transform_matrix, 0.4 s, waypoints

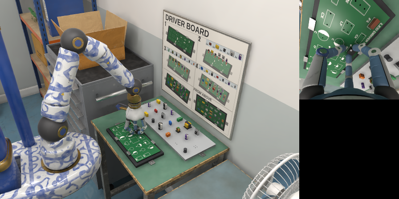R 420 77 24, 0 0 -100, 98 21 0, 21, tips 0 -18 146, 17 9 146, -17 9 146. Base. Camera 92 -901 879, 32 77 -55, 92 -38 -1
matrix: -0.206 0.979 0.002 0.420 0.979 0.206 0.005 0.077 0.004 0.003 -1.000 0.024; gripper: 0.021; thumb: 0.000 -0.018 0.146; index: 0.017 0.009 0.146; middle: -0.017 0.009 0.146
base: 0.000 0.000 0.000

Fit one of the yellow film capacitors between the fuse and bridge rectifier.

matrix: -0.210 0.978 0.002 0.421 0.978 0.210 0.005 0.078 0.004 0.003 -1.000 0.030; gripper: 0.030; thumb: 0.000 -0.023 0.146; index: 0.021 0.012 0.147; middle: -0.020 0.011 0.146
